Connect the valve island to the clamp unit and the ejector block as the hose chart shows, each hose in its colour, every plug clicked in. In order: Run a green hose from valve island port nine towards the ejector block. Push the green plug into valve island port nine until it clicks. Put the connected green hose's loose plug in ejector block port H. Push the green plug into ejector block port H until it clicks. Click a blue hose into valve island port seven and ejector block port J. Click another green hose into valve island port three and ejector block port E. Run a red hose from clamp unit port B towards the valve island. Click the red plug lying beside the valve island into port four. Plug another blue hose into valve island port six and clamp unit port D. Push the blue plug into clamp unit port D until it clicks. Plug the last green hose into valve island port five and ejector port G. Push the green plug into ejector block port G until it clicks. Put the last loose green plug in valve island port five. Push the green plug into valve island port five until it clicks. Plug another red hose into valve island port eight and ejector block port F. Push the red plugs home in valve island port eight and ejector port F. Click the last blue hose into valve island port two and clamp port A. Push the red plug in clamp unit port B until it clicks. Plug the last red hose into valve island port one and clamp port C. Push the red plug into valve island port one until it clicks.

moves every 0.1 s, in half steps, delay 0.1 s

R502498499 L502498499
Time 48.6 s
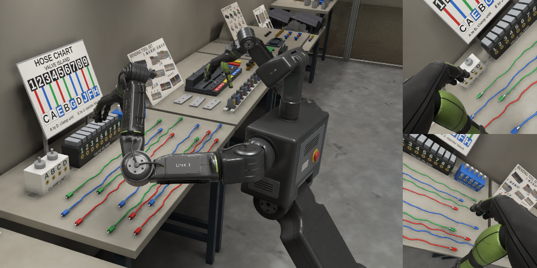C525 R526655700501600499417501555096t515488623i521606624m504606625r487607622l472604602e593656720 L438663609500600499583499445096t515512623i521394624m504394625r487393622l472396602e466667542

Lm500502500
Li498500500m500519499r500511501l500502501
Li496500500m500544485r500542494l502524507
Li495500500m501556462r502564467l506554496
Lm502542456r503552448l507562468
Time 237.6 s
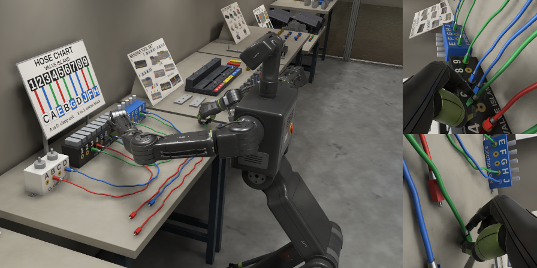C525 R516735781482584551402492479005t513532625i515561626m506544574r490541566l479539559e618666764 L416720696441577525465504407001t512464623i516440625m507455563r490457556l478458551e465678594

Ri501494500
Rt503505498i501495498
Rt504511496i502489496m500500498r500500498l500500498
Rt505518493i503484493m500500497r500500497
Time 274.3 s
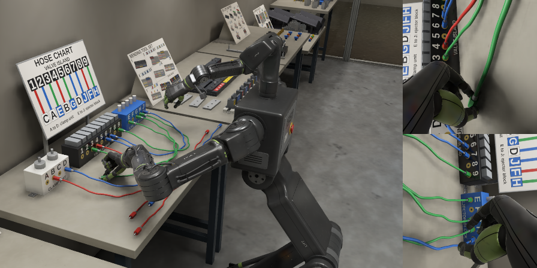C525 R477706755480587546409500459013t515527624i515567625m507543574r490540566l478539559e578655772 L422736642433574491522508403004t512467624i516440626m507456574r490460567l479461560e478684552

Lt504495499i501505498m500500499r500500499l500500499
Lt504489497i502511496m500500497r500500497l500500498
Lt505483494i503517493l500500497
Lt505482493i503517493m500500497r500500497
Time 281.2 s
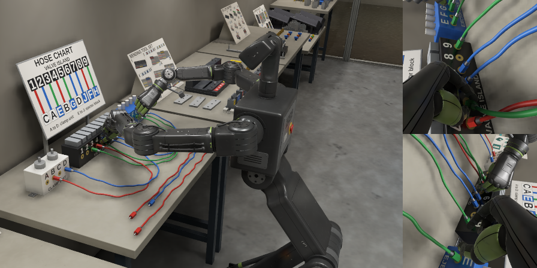C525 R444714743453587518465500406013t515527624i515567625m507543574r490540566l478539559e547663763 L412727697447585508487501401000t498456619i521453622m507455562r490457556l478458551e466674603

Lt517493500i497508497
Lt519490499i501511495
Lt519488498i501512494
Lt520485497i502512494
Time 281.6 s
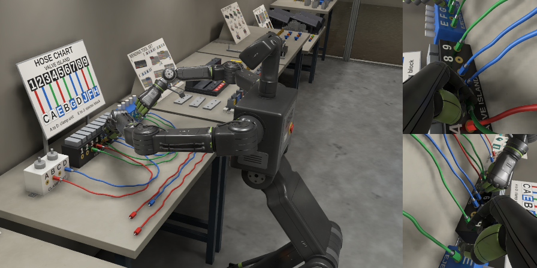C525 R444714743453587518464500407013t515527624i515567625m507543574r490540566l478539559e547663764 L413727697447585508487501401000t496456619i518454622m507455562r490457556l478458551e466674603

hold
hold
hold
hold
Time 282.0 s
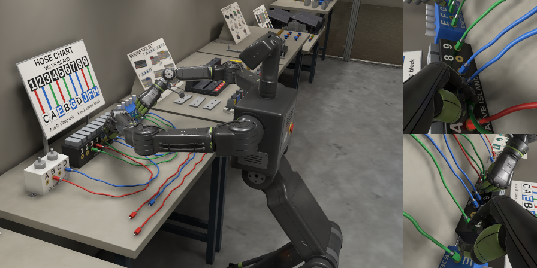C525 R444714743453587518465500406013t515527624i515567625m507543574r490540566l478539559e547663763 L413727697447585508487501401000t498453619i520454623m507455562r490457556l478458551e466674603

hold
hold
hold
hold
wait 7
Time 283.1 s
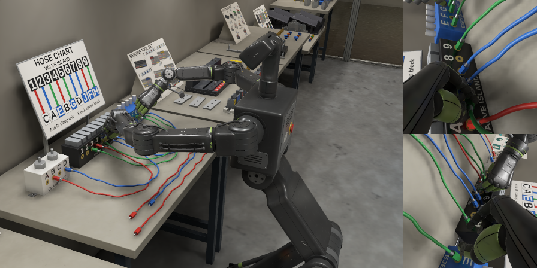C525 R444714743453587518465500407013t515527624i515567625m507543574r490540566l478539559e547663763 L413727697447585508487501401000t498453619i520454623m507455562r490457556l478458551e466674603

hold
hold
hold
hold
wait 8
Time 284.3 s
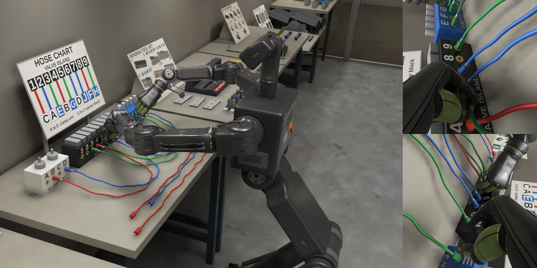C525 R444714743453587518465500407013t515527624i515567625m507543574r490540566l478539559e547663763 L413727697447585508487501401000t498453619i520454623m507455562r490457556l478458551e466674603

hold
hold
hold
hold
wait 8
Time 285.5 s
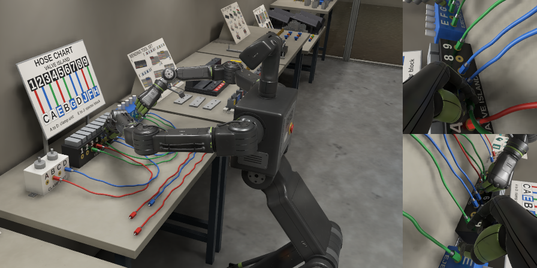C525 R444714743453587518465500407013t515527624i515567625m507543574r490540566l478539559e547663763 L412727697447585508487501401000t498453619i520454622m507455562r490457556l478458551e466674603

hold
hold
hold
hold
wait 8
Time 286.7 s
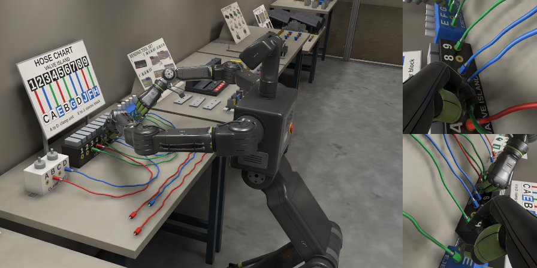C525 R444714743453587518465500407013t515527624i515567625m507543574r490540566l478539559e547663763 L412727697447585508487501401000t498453619i520454622m507455562r490457556l478458551e466674603

hold
hold
hold
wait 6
L507496495t519489498i500510495
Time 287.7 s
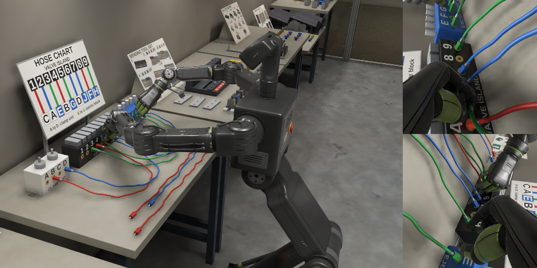C525 R444714743453587518465500407013t515527624i515567625m507543574r490540566l478539559e547663763 L412727697447585508487501401000t498453619i520454622m507455562r490457556l478458551e466674603

L514494492t518490499
L520494490t519494500i500506497e497488486
L524490489t520498503i500501500
L522476490t520496502i500502500
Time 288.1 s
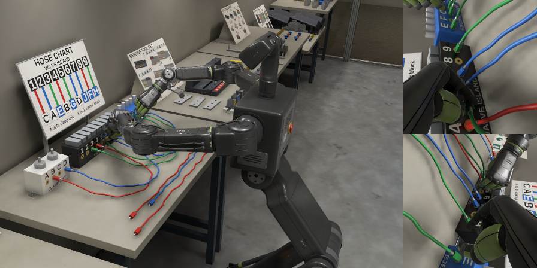C525 R444714743453587518465500407013t515527624i515567625m507543574r490540566l478539559e547663764 L416726696447584508487501401000t497454619i518455622m507455562r490457556l478458551e465672600

L521466488t519499503i499498501
L518456487500498500500t519496502i500501500
L516458479499496503500m500500501l500500501
L513466467501488504500r500500501
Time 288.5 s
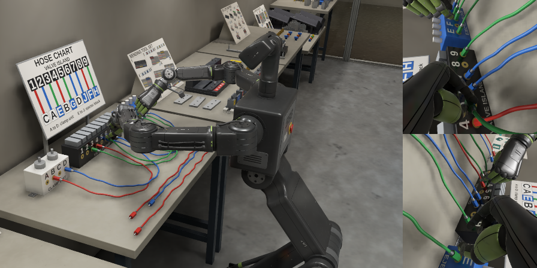C525 R444714743453587518465500407013t515527624i515567625m507543574r490540566l478539559e547663764 L419718693446584507488501401000t496458621i518452624m507455563r490457556l478458551e464667595

L508482454501482504500t519492501i500505498
L505492447500478504500t519490500i501507497
L503498445500476506500t519488498i501509496r500500499
L503500445500476506500t519485497i501511495m500500499l501500499e503504463
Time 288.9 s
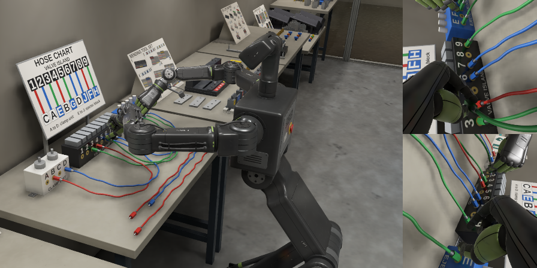C525 R444714743453587518465500406013t515527624i515567625m507543574r490540566l478539559e547663764 L420716682442582499504502400000t497459621i518452624m507455563r490457556l478458551e464666585

L503502447502478506500t519484497i502512495e504506464
L504504449502478506500i502512495e504506466
L504510449500480506500
L505510451500482506500
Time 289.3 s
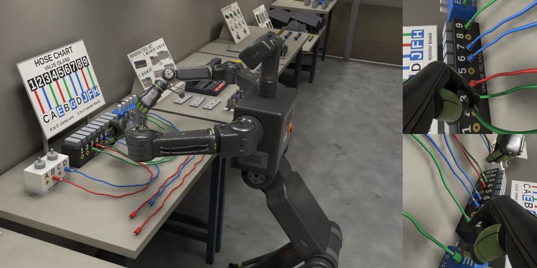C525 R444714743453587518465500406013t515527624i515567625m507543574r490540566l478539559e547663764 L420717671440579491519503402000t497456620i519451625m507455562r490457556l478458551e465668578

L506512453500482504500
L505514457500482504500
L505518457500484504500
L506520459501486504500
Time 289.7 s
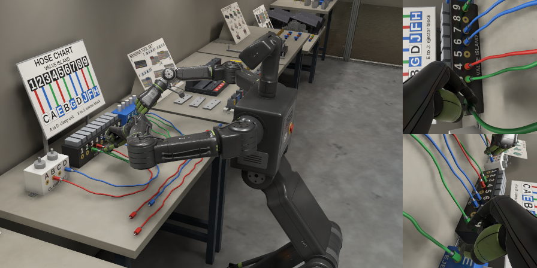C525 R444714743453587518465500406013t515527624i515567625m507543574r490540566l478539559e547663764 L421721662438577483532505405000t496457620i518453624m507455562r490457556l478458551e467671572

L508520459501486504500
L508520459500486504500
L508520459500486504500
L506520459501486504500
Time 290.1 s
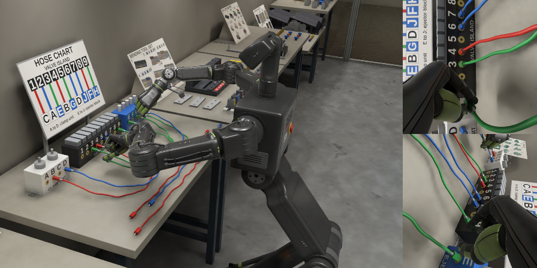C525 R444714743453587518465500406013t515527624i515567625m507543574r490540566l478539559e547663764 L422725653438575477541506409000t496457620i518453624m507455562r490457556l478458551e469675567

L505522464501488504500t519488499i501510496e507510485
L504524471499490503500t520486498i502511495
L504526481499494503500t520488499i502509496
L505526490t519489499i500508497
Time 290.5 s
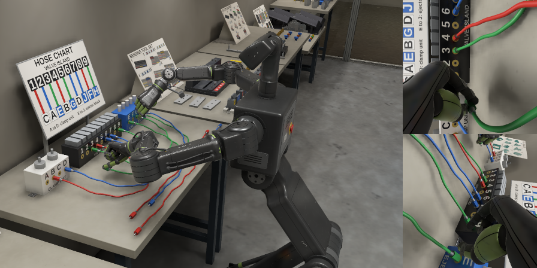C525 R444714743453587518465500407013t515527624i515567625m507543574r490540566l478539559e547663764 L423731647438574473547508412000t499454621i523454624m507455562r490457556l478458551e470678564

L502522495500498500500t516497501i495502499
L501512497i497505498m500500501r500500501l500500501
Lt518495501i500504498m500501502
Lt518490500i501507497r500500502l500501502
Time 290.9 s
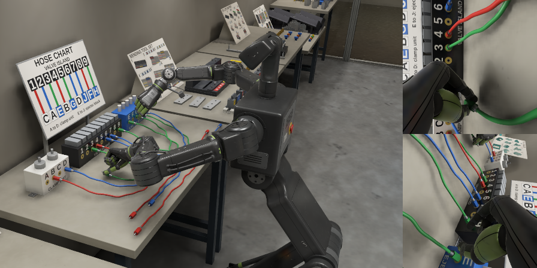C525 R444714743453587518465500407013t515527624i515567625m507543574r490540566l478539559e547663763 L423734646439574472548508413000t498462622i518449625m507455563r490457556l478458551e471680564

hold
Lt514488499i500509497
L502498499
Lt511486498
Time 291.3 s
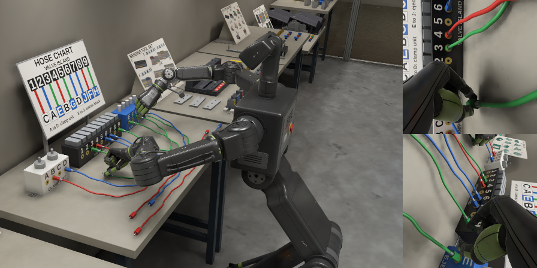C525 R444714743453587518465500406013t515527624i515567625m507543574r490540566l478539559e547663763 L423734646439574473548508413000t504465625i516445627m507456564r490457558l478459553e470680564

L501498502t508485497i502512496
hold
L502498499
hold
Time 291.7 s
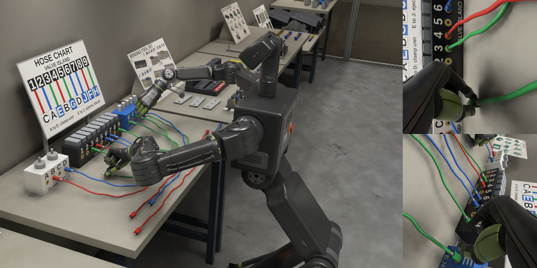C525 R444714743453587518465500407013t515527624i515567625m507543574r490540566l478539559e547663764 L423734647439574473548508413000t504465625i517445626m507456564r490457558l478459553e470680564

hold
hold
hold
hold
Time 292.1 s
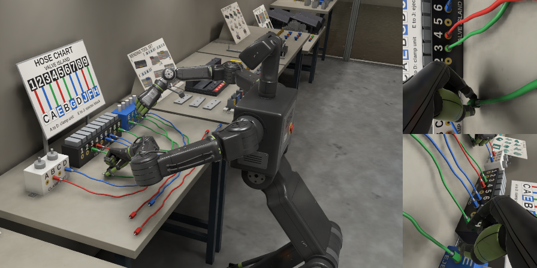C525 R444714743453587518465500407013t515527624i515567625m507543574r490540566l478539559e547663764 L423734646439574473548508413000t504465625i517446626m507456564r490457558l478459553e470680564

hold
hold
hold
hold
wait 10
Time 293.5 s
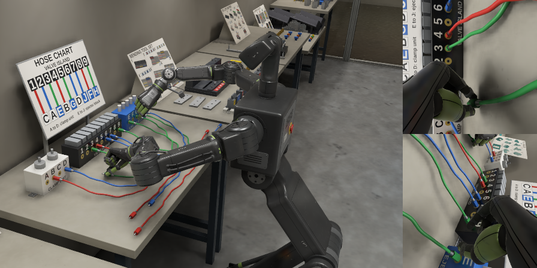C525 R444714743453587518465500407013t515527624i515567625m507543574r490540566l478539559e547663764 L423734646439574473548508413000t504465625i517446626m507456564r490457558l478459553e470680564

hold
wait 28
L503504497
L505508496
L503508497503500501500
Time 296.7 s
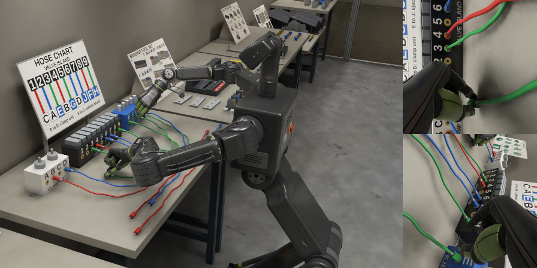C525 R444714743453587518465500407013t515527624i515567625m507543574r490540566l478539559e547663764 L424735646439574473548507413000t504465625i517446626m507456564r490457558l478459553e471681564

L501504497t506489498i500509497
L501504497t502496499i500503499
Lt500501500i500499500
Lt501503500i501497500
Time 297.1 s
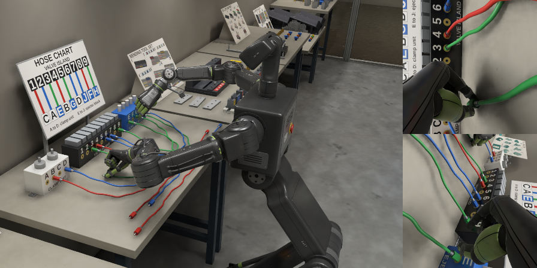C525 R444714743453587518465500407013t515527624i515567625m507543574r490540566l478539559e547663763 L424736646438574474548509413001t502466625i517446626m507456564r490457558l478459553e471681564

Lt501504500i500494500
Lt507512499i499484499m500501504r500500502l501501502
Lt511510499i498483498m500500503r500502506l501501504
Lt509505499i498484498m500501507l500501503
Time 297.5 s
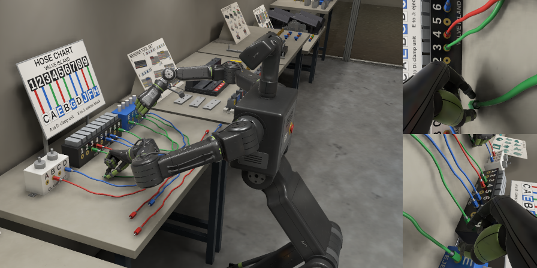C525 R444714743453587518465500407013t515527624i515567625m507543574r490540566l478539559e547663763 L424736646438574473548509413015t509476624i516434625m507456567r490458560l479460554e471681564

Lt505499500i498491499r500500503l500500503
Lt506497501i500501501m499500506r500500502l500500502
Lt507496501i500506502r500500502
Lt508496500r500501503l500500502
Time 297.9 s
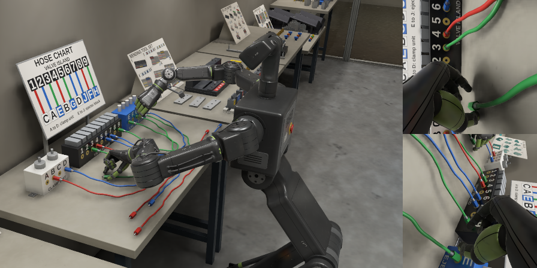C525 R444714743453587518465500406013t515527624i515567625m507543574r490540566l478539559e547663763 L424736646438574473548509413018t510476625i515428625m506457573r490459564l478460558e471681564

Lt508496500m500500501r500501501
Lt509496500r500501501
Lt509496500l501501501
Lt509496500
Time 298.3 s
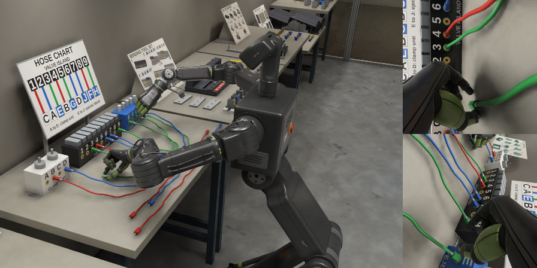C525 R444714743453587518465500407013t515527624i515567625m507543574r490540566l478539559e547663763 L423735646438574473548508413015t512474625i515432626m506457574r490460566l478460559e471681564

L503502501t509496499
L503490501499502498500t510496499
L504476499499506498500
L502470495502516499500t506499500
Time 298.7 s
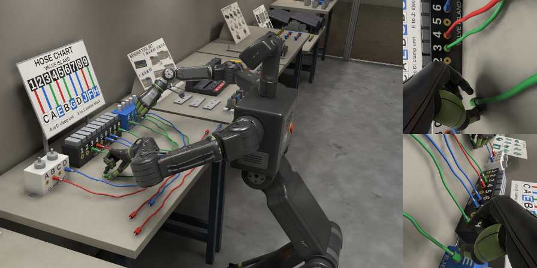C525 R444714743453587518465500407013t515527624i515567625m507543574r490540566l478539559e547663763 L424733646438574474546507412011t521471624i515432626m506457574r490460566l479461560e471680563

L503472492503526501500t497502501
L503476490501534502500t494503501
L501482491500536500500t494502500
L499484492500534500500t496501500e511468468
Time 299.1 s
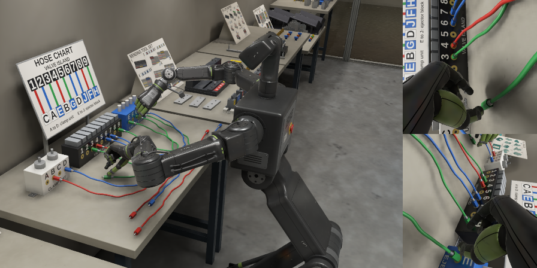C525 R444714743453587518465500407013t515527624i515567625m507543574r490540566l478539559e547663764 L424729645434574489525508404013t517473625i515432626m506457574r490460566l479461560e474675554

L500486494500530500500
L500488494500522500500
L502492495502514499500
L503494497502508499500
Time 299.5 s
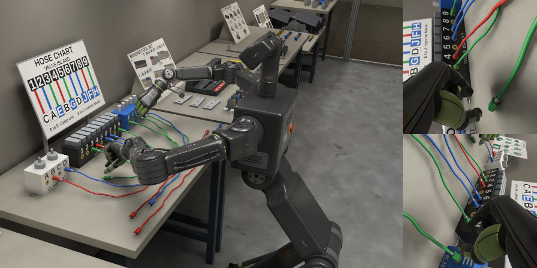C525 R444714743453587518465500407013t515527624i515567625m507543574r490540566l478539559e547663763 L423727644433574500508508401014t515473625i515432626m506457574r490460566l479461560e476670550

hold
hold
hold
L504510494503498501500i500502500
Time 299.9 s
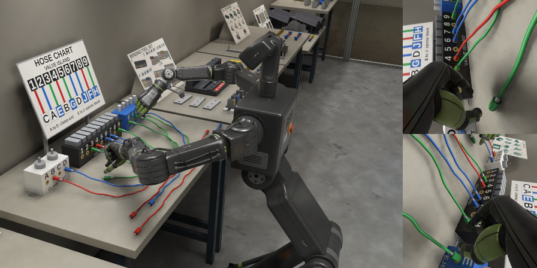C525 R444714743453587518465500407013t515527624i515567625m507543574r490540566l478539559e547663763 L423727644433574502507509401014t515473625i515432626m506457574r490460566l479461560e476670549

L506522489507494502500t500499500
L508532486509494501500
L508534486509494501500
L505530490
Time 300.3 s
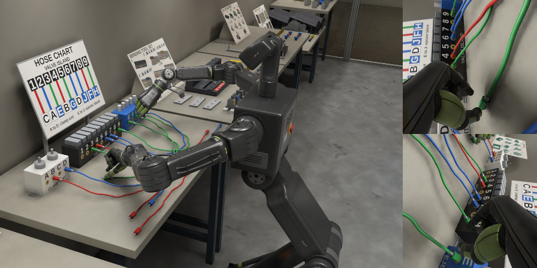C525 R444714743453587518465500406013t515527624i515567625m507543574r490540566l478539559e547663763 L425733642432574503511514402012t515473625i515434626m506457574r490460566l479461560e478676547

L502522495
L502510499
hold
Lt504501500
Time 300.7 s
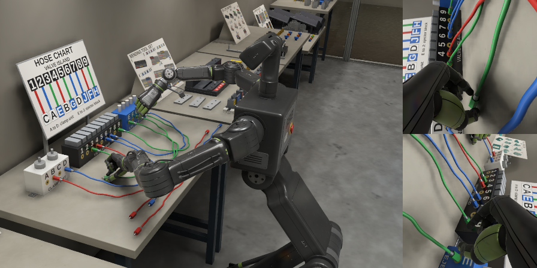C525 R444714743453587518465500407013t515527624i515567625m507543574r490540566l478539559e547664763 L425735642432573503511515402011t512472624i515434626m506457574r490460566l479461560e479678547

Lt504496500i501507499
Lt503496500
Li500506500
Lt503496500i500504500
Lt503496500i500504500
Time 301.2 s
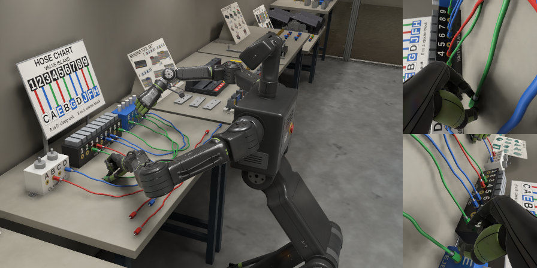C525 R444714743453587518465500407013t515527624i515567625m507543574r490540566l478539559e547664763 L425736641432573503511515402005t512469624i516440626m506457574r490460566l479461560e479678547

Li501505500
Lt504498500i501503499
Lt504492498i501509497m500500498r500499498l500499498
Lt505485495i502514494m500500497r500500497l500500497
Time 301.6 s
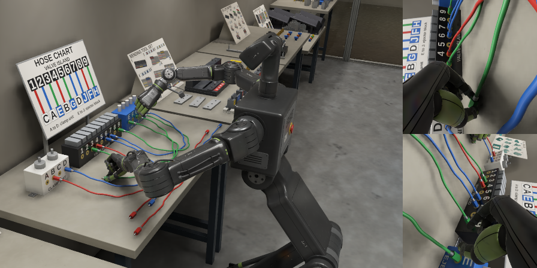C525 R444714743453587518465500406013t515527624i515567625m507543574r490540566l478539559e547664763 L425736641432573503511515402003t511468624i516442626m506457574r490460566l479461560e479678547

Lt505482494i502516493l501500497
Li503516494m500500497r500500497l501500497
Lm500500497r500500497
Lm500500497l500500498
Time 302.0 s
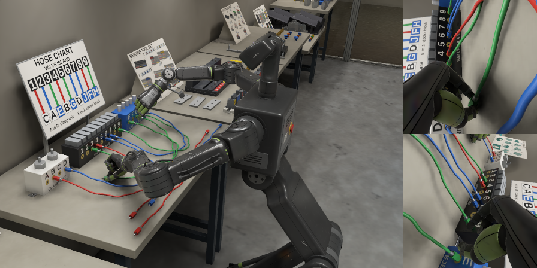C525 R444714743453587518465500407013t515527624i515567625m507543574r490540566l478539559e547664763 L425736641432573503511515402001t511466624i516443625m506456571r491460562l479461556e479679547

Lm500500497r500500497l500500498
L502502499
L502500499t505483495i502517493m500500497r499500497l500499498
L504486499t506482494i503518492m500500497r499499498l500499498
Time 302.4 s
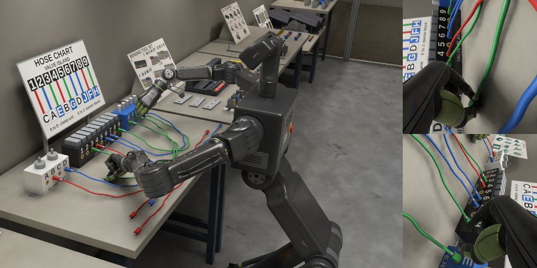C525 R444714743453587518465500407013t515527624i515567625m507543574r490540566l478539559e547663763 L425736641432573503511515402001t511466623i517443625m506456567r491460559l479461554e479679547

L507468497m500500497
L515446499499498503500t505487496i502513495m500500497r500499498l500499499
L523430504497496503500t504492498i497507497m500499498r500499499l500499499
L537422514491490505500r500499499e486466514
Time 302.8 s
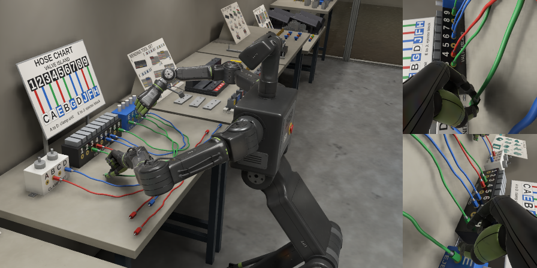C525 R444714743453587518465500406013t515527624i515567625m507543574r490540566l478539559e547663763 L427728641431573502512514402001t512466624i519444625m506456564r490459557l478459552e479674545

L550416524486484509500t505491498i500509497r500498499l500499499e474468533
L559416537485482512500t504491498e462468557
L560416545485482512500t503488497i502511496
L561420552489484511500t502486496i502513496
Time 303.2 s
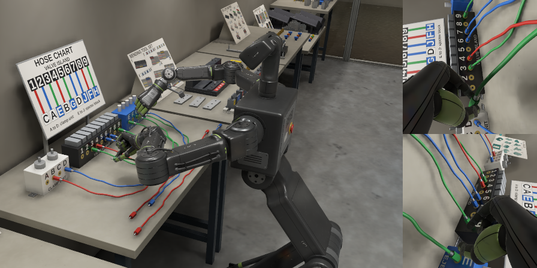C525 R444714743453587518465500407013t515527624i515567625m507543574r490540566l478539559e547663763 L436711647427567488522507403003t514467624i516443625m506455563r490457556l478458551e472667556

L560422556493484509500t502484495i502515495
L556424562495486508500t503483494i502517493
L554428567497490508500t504481493i503518492e476454616
L551440577497498508500t504484495i503515494
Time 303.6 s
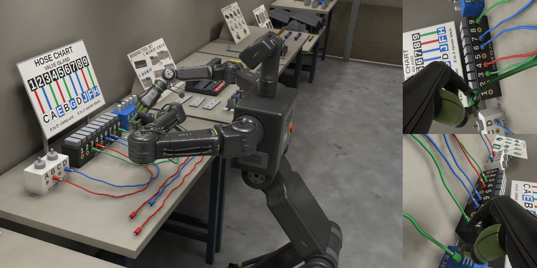C525 R444714743453587518464500407013t515527624i515567625m507543574r490540566l478539559e547664763 L448694659425562477532504405002t512467624i516444625m506455563r490457556l478458551e465659578

L544454586498508505500t504489497i502509497
L534472594499518503500t504492498i501507498
L519492594500526500500
L495514583501534497500t504490498i501509497
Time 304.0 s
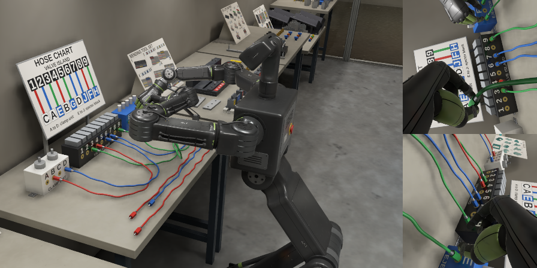C525 R444714743453587518465500407013t515527624i515567625m507543574r490540566l478539559e547664763 L456686678421559482524503403002t513467624i517443626m506455563r490457556l478458551e465656597

L471532565500536496500t503488497i501511496e497520493
L445548540501536491500t503486496i501513495
L428558523502538489500t504484495i502515494
L419568512501538487500t505483494i503516493
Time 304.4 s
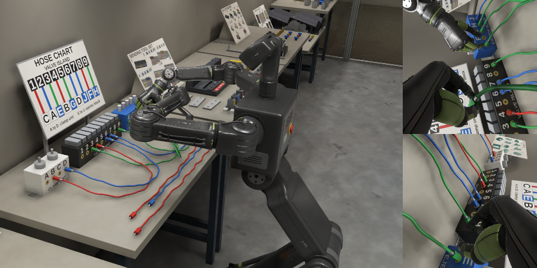C525 R444714743453587518465500407013t515527624i515567625m507543574r490540566l478539559e547664763 L448694692422563502499502400002t512467624i516444625m506455563r490457556l478458551e464661593

L417570508499536487500t505481493i503518492
L415568507499532485500
L414566505499530485500i503517493e500492504
L421554500499522487500
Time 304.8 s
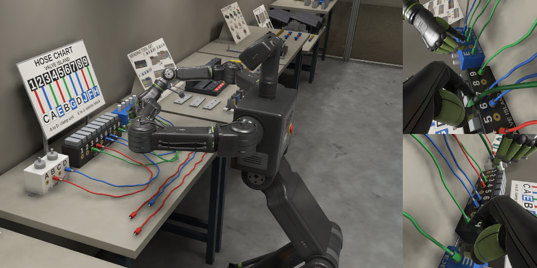C525 R444714743453587518465500407013t515527624i515567625m507543574r490540566l478539559e547663764 L431710696432571519475501403002t512467624i516444625m506455563r490457556l478458551e464664590

L428542496500514489500
L446534493501508491500
L466522496500506496500
L483510496t505483494i503514494
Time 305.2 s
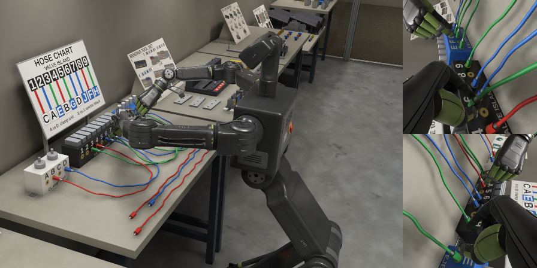C525 R444714743453587518465500407013t515527624i515567625m507543574r490540566l478539559e547663764 L418719696440576525465503406002t512467624i516444625m506455563r490457556l478458551e464667594

Lt504489497i502509497
L501498497502500499500t504491498i501507498
L503498497
hold
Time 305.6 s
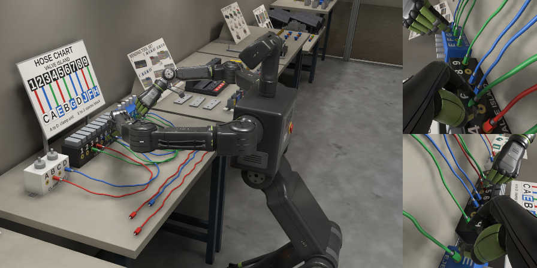C525 R444714743453587518465500407013t515527624i515567625m507543574r490540566l478539559e547663764 L416720696441576526464504407002t513467624i516443626m506455563r490457556l478458551e464668594

Lt502491497
hold
hold
hold
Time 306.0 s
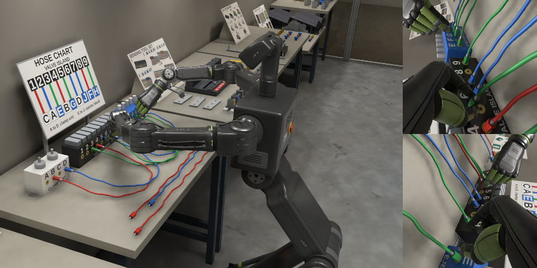C525 R444714743453587518465500407013t515527624i515567625m507543574r490540566l478539559e547663764 L416720696441576526464504407002t513467624i516443626m506455563r490457556l478458551e464668594

hold
hold
L499502498499496498500
L499506498497494497500
L498512501495490493500
